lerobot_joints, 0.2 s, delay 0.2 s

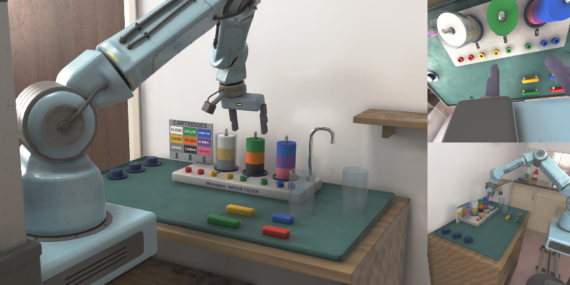R joints 30 54 51 91 137 -56 -123, 673 -1 177, 24 0 -97, 0 -100 0, 72. Torso joints 537. Base. Camera -558 -664 445, 84 50 -22, 51 -86 0
{"j1.pos": 30.2, "j2.pos": 54.2, "j3.pos": 51.4, "j4.pos": 90.5, "j5.pos": 136.8, "j6.pos": -56.4, "j7.pos": -123.4, "grip.pos": 100, "t1.pos": 537.1, "forward.pos": 0.0, "left.pos": 0.0, "turn_left.pos": 0.0}

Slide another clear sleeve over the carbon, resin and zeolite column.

{"j1.pos": 43.8, "j2.pos": 52.3, "j3.pos": 53.6, "j4.pos": 99.3, "j5.pos": 135.3, "j6.pos": -53.3, "j7.pos": -130.4, "grip.pos": 100, "t1.pos": 537.0, "forward.pos": 0.0, "left.pos": 0.0, "turn_left.pos": 0.0}
